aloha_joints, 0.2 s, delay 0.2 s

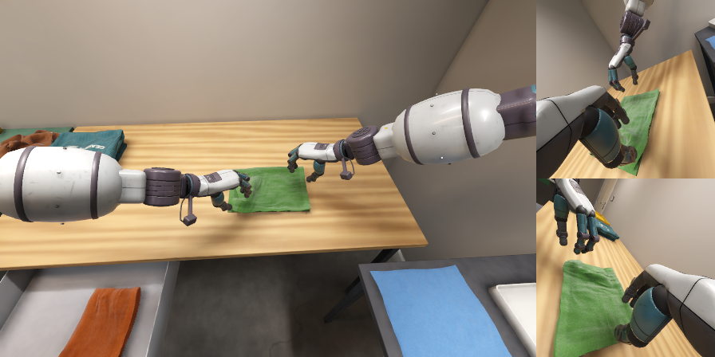R joints 118 44 -137 103 3 0 87, 696 -119 917, 14 19 -97, 54 81 23, 48, tips 21 24 153, 30 92 155, 6 92 155. L joints 102 58 -119 122 19 -19 60, 581 102 915, 18 -21 -96, -61 74 -28, 48, tips 21 -24 153, 30 -92 154, 6 -93 154. Torso joints 526. Base. Head 0 49. Camera 158 1 1498, 66 0 -75, 0 -100 0
[1.777, 1.016, -2.073, 2.126, 0.327, -0.339, 1.045, 0.40, 0.021, -0.024, 0.153, 0.030, -0.092, 0.154, 0.006, -0.093, 0.154, 2.065, 0.763, -2.399, 1.799, 0.047, 0.003, 1.523, 0.40, 0.021, 0.024, 0.153, 0.030, 0.092, 0.155, 0.006, 0.092, 0.155, 0.526, 0.000, 0.000, 0.000, 0.000, 0.851]

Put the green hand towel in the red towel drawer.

[2.081, 0.778, -2.415, 2.009, 0.562, -0.086, 0.889, 0.40, 0.021, -0.024, 0.153, 0.030, -0.092, 0.154, 0.006, -0.093, 0.154, 2.100, 0.572, -2.471, 1.608, 0.031, 0.260, 1.516, 0.40, 0.021, 0.023, 0.153, 0.030, 0.092, 0.155, 0.006, 0.092, 0.155, 0.526, 0.000, 0.000, 0.000, 0.000, 0.851]
